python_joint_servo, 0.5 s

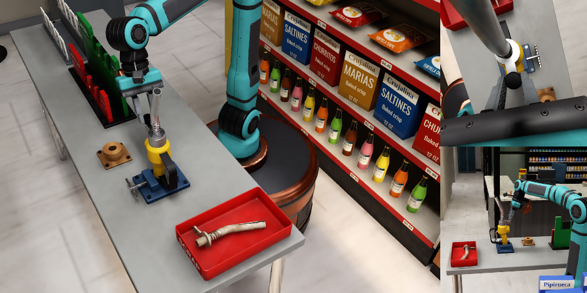R joints -42 -9 102 18 78 114, 420 411 1034, -8 33 -94, 96 27 1, 26. Camera 415 1374 1789, -14 -72 -68, -98 20 -1
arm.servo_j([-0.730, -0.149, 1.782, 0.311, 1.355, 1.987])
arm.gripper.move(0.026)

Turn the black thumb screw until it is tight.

arm.servo_j([-0.826, -0.213, 1.838, 0.073, 1.172, 2.914])
arm.gripper.move(0.017)
